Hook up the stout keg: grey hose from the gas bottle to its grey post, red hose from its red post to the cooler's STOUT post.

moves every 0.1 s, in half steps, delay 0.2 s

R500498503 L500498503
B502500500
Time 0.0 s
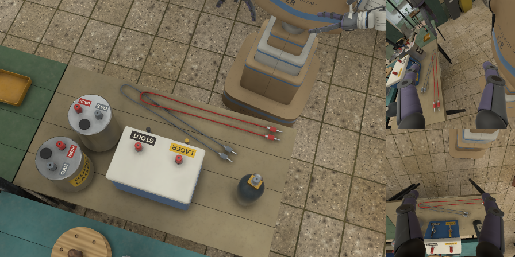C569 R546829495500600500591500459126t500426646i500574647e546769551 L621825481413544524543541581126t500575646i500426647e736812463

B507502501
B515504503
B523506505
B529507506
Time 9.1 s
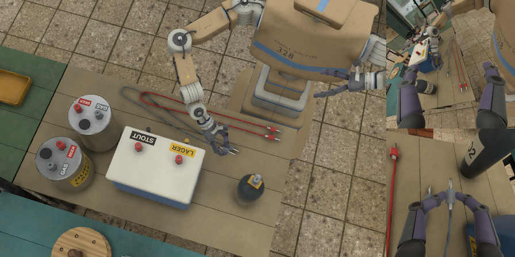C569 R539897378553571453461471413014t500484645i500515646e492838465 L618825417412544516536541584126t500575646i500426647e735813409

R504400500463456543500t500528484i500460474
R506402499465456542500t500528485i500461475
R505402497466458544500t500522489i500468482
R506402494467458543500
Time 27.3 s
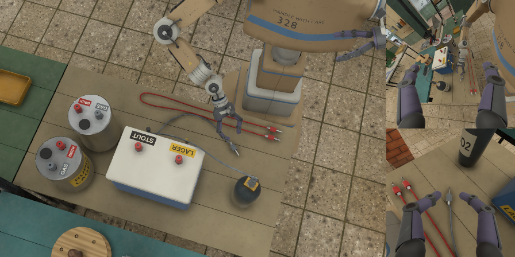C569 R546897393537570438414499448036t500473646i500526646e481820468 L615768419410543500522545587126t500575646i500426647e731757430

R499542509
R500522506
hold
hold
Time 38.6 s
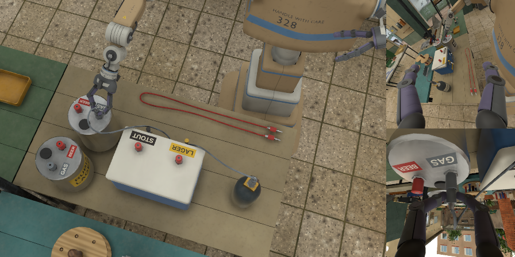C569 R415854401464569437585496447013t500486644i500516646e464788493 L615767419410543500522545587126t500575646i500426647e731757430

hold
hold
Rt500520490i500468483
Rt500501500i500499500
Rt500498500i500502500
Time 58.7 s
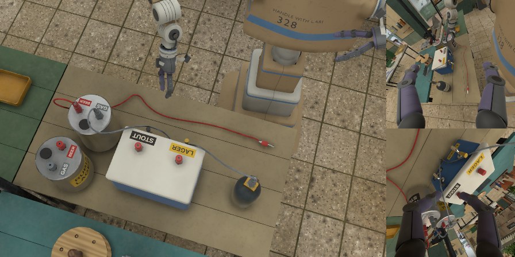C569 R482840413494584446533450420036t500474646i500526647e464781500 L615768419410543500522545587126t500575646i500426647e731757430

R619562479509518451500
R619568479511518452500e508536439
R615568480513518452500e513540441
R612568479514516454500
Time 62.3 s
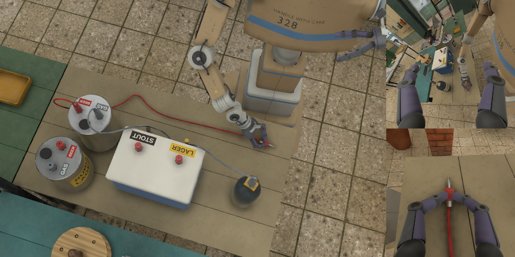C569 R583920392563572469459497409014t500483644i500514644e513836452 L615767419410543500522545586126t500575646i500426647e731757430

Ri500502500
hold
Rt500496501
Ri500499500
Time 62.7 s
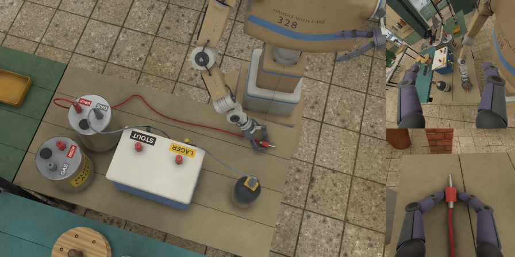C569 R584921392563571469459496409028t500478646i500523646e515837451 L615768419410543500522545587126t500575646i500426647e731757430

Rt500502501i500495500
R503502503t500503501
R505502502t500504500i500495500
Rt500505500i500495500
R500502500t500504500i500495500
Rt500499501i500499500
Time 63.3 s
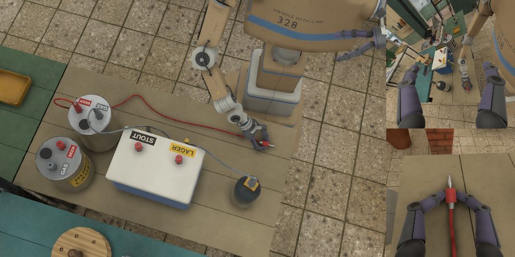C569 R585921392563571469459497409020t500481646i500518647e516837451 L615767420410543500522545586126t500575646i500426647e731757430

R498500501t500514494i500478490
R498484501t500529484i500459473
R496466500t500539474i500450458
R491440499t500536477i500453463e457478495
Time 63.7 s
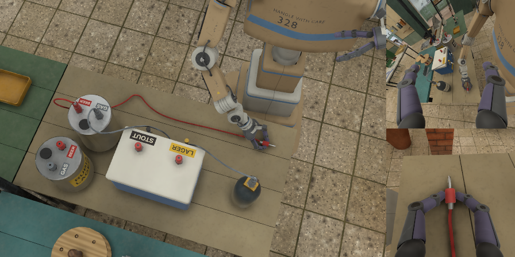C569 R585921392563572469459497409015t500483646i500515646e516837451 L615768419410543500522545587126t500575646i500426647e731757430

R481426501t500531482i500458471
R461412498495496504500t500525487i500464479
R441404493488492507500t500523488i500466481
R421402490474482517500t500527485i500461476
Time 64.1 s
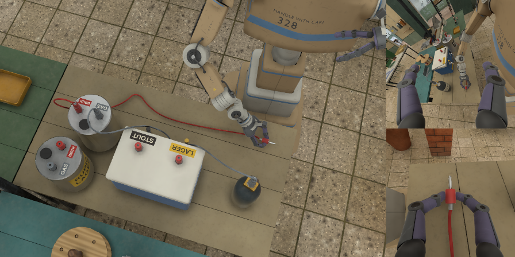C569 R582910392562572469459496409013t500484644i500514645e508833451 L615768419410543500522545586126t500575646i500426647e731757430

R412408490462472524500t500531482i500457471
R407414487454468531500t500534479i500453465e426432519
R405422488453466534500t500537476i500450460
R405428488455466537500
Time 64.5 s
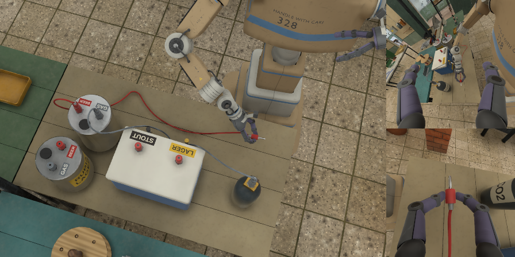C569 R566890389557573462474472408013t500484644i500514645e492823454 L615768419410543500522545587126t500575646i500426647e731757430

R403432489455464539500
R403434489458466540500
R401436488459466542500
R400436486460466546500
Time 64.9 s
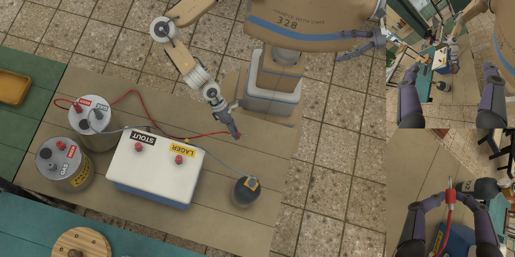C569 R546876386548573451508441420013t500485644i500514645e479810460 L615768419410543500522545587126t500575646i500426647e731757430

R400438486463466547500t500535478i500452464
R398440487463466549500t500530483i500458472
R398442487464468551500t500525487i500464479
R395442486467468552500t500520491i500471486e482460535
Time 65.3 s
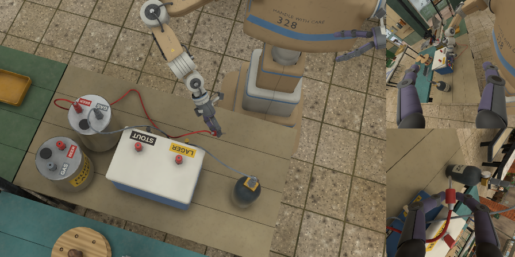C569 R525864383538571441545430444013t500485644i500514645e471800469 L615767419410543500522545587126t500575646i500426647e731757430

R397444485469468553500t500518493i500474488e486462529
R395446486470468555500t500518492
R393448486473470558500
R395450486475470557500
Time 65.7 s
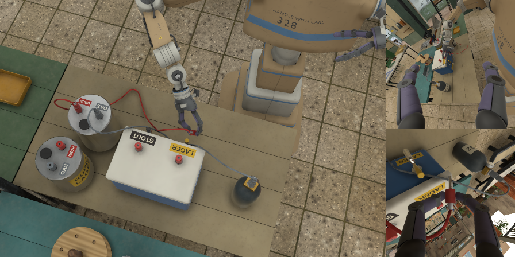C569 R503853379526568432578444474014t500484645i500514646e467792477 L615768419410543500522545587126t500575646i500426647e731757430

R393450484476470559500
R392454483480476553500
R394460482485480545500
R401468483490488530500
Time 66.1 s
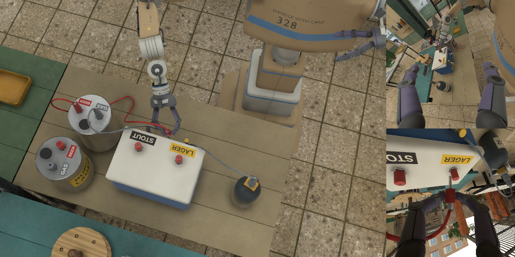C569 R480843376515564425597477500014t500484645i500514646e465788483 L615767419410543500522545586126t500575646i500426647e731757430

R412476483496494517500
R423490485498498507500
R441506487t500521490i500472486
R462522491t500519492i500474488
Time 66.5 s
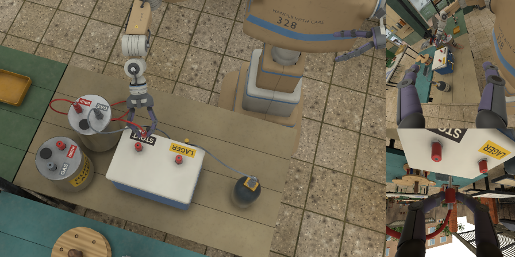C569 R460837372510562422600495509014t500484645i500514646e465787482 L615767419410543500522545587126t500575646i500426647e731757430

R485528495
R499518498t500519491
hold
hold
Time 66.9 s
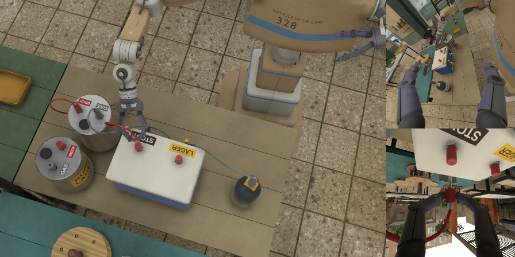C569 R453842370510562422599496509014t500484645i500515646e467788477 L615768419410543500522545587126t500575646i500426647e731757430

hold
hold
hold
R505496502
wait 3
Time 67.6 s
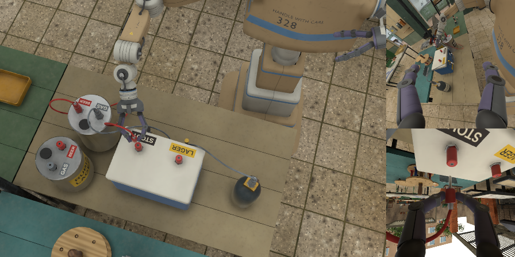C569 R453843370509562422600496509014t500484645i500515646e467789476 L615767419410543500522545587126t500575646i500426647e731757430

R507508502
R510518503498500501500
R510524503497500499500
R506522504
R503518503
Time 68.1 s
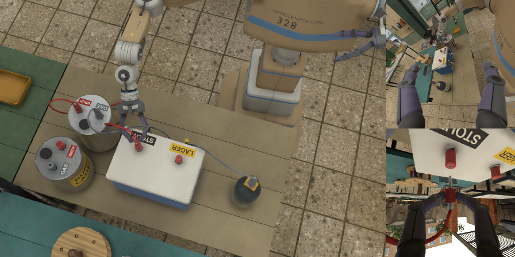C569 R454845370509562422600496509014t500484645i500515646e467790477 L615768419410543500522545586126t500575646i500426647e731757430

R503514501
R503512501
R503512503
R503508503
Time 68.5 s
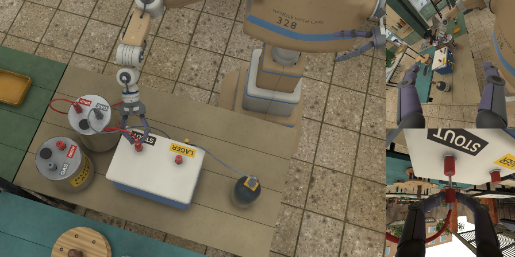C569 R454849370510561421600495509014t500484645i500515646e467792476 L615767420410543500522545586126t500575646i500426647e731757430

R503506503
hold
hold
hold
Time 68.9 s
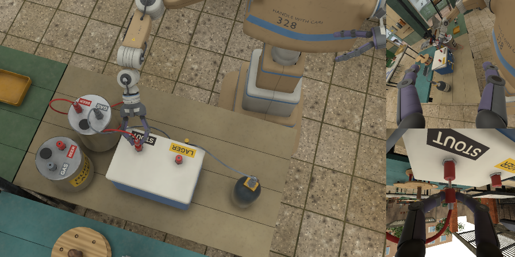C569 R454852370510561421600495509014t500484645i500515646e467793476 L615767419410543500522545586126t500575646i500426647e731757430

R503512503
R503526503
R504532505t500521490i500472486
R505532507t500525487i500466481
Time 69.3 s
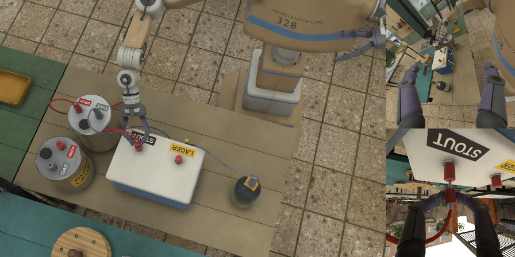C569 R454853370510561421600495509014t500484645i500515646e467793476 L615767420410543500522545586126t500575646i500426647e731757430

R506538509t500528484i500461476
R506544509t500531482i500457470
R507540508t500534479i500453465
R507522508t500537475i500450459
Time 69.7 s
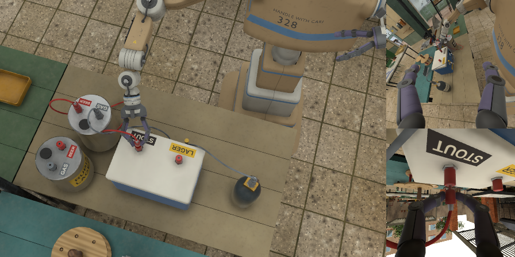C569 R454856370509559420600496508014t500484645i500514645e468795476 L615767420410543500522545586126t500575646i500426647e731757430

R505510507
R504496505
R504494505
hold
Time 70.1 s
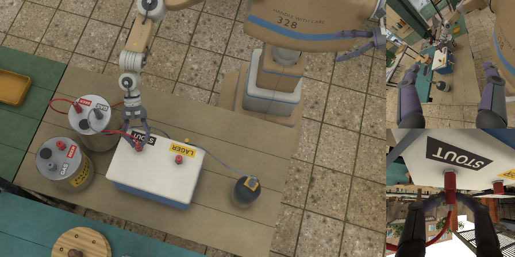C569 R454858369509560420600496508013t500485645i500514645e468796475 L615768419410543500522545587126t500575646i500426647e731757430

hold
hold
R504494505
R503490503
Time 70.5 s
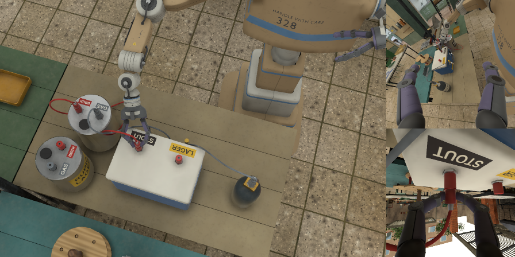C569 R454858369509561421600495508013t500485644i500514645e468795475 L615768419410544500522545587126t500575646i500426647e731757430

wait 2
Rt500529483i500459472
Rt500511496i500484494
Rt500499500i500501500
Rt500497500i500503500
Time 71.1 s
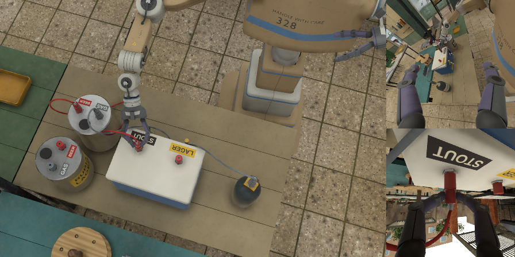C569 R454858369510561422600495508013t500484645i500514645e468795475 L615767419410543500522545586126t500575646i500426647e731757431

Rt500496500i500504500
Rt500483500i500519500
Rt500473500i500526500
Rt500480500i500522500
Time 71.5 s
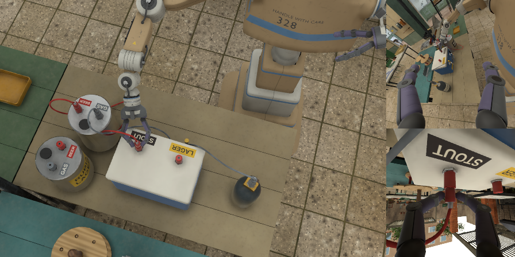C569 R454857370510561421600495509022t500479645i500518646e468795475 L615767420410543500522545586126t500575646i500426647e731757431

Rt500490500i500512500
hold
R502494506
R500486517e496488510
